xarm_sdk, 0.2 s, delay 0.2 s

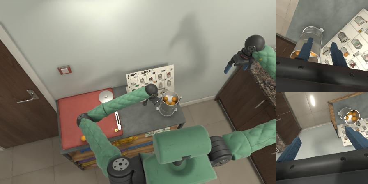R 473 -510 695, 0 0 -100, 0 100 0, 110. L 581 -84 271, 8 -17 -98, 91 42 0, 44. Base. Camera -71 227 1611, 49 -14 -86, -23 -97 3
right.set_servo_cartesian([473.0, -510.5, 694.5, 179.9, 0.1, 180.0])
right.set_gripper_position(850)
left.set_servo_cartesian([581.3, -83.6, 271.5, 179.9, 10.8, 115.0])
left.set_gripper_position(339)
base.move(0.0, 0.0, 0.0)

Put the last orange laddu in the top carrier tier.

right.set_servo_cartesian([473.0, -510.0, 694.7, 179.9, 0.1, 180.0])
left.set_servo_cartesian([565.9, 22.5, 254.3, 179.8, 10.0, 123.2])
